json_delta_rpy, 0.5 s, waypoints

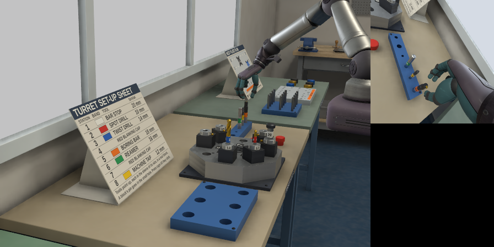R 577 -230 154, 0 0 -100, 64 77 0, 32, tips 15 23 124, 24 70 126, 7 70 126, -10 40 66, -21 40 59. Base. Camera -185 1636 590, 48 -83 -27, -86 -50 2

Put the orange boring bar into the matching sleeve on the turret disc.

{"arm": {"position": {"x": 0.7, "y": 2.1, "z": -45.1}, "thumb": {"thumb_x": 0.0, "thumb_y": -0.2, "thumb_z": 0.0}, "index": {"index_x": 0.0, "index_y": 0.1, "index_z": 0.0}, "middle": {"middle_x": 0.0, "middle_y": 0.1, "middle_z": 0.0}, "ring": {"ring_x": -0.1, "ring_y": 0.5, "ring_z": -0.5}, "little": {"little_x": 0.2, "little_y": 0.0, "little_z": 0.1}}}
